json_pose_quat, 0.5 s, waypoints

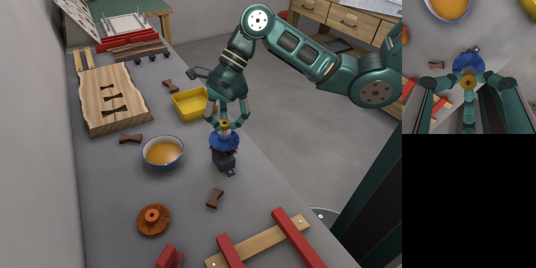R 437 -189 1004, 1 0 -100, -95 -32 -1, 24, tips 0 -22 152, 18 10 152, -16 9 152. Base. Camera 609 277 1430, -16 -71 -68, -96 26 -4
{"arm": {"position": [0.437, -0.189, 1.004], "rotation": [0.001, -0.814, 0.581, -0.002], "gripper": 0.024, "thumb": [0.000, -0.022, 0.152], "index": [0.018, 0.010, 0.152], "middle": [-0.016, 0.009, 0.152]}, "base": [0.000, 0.000, 0.000]}

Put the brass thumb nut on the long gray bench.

{"arm": {"position": [0.423, -0.123, 1.022], "rotation": [0.012, -0.789, 0.614, -0.033], "gripper": 0.010, "thumb": [0.000, -0.004, 0.144], "index": [0.000, -0.004, 0.142], "middle": [0.001, -0.003, 0.142]}, "base": [0.000, 0.000, 0.001]}
